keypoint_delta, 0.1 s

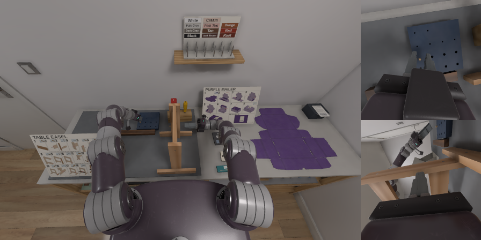R 39 757 520, -100 1 -2, 1 100 0, 0. L -316 834 643, 15 86 48, 95 1 -32, 23. Base. Head -1 53. Camera 921, 0 80 60, 100 0 0

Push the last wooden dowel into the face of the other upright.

R500500500 L501508500
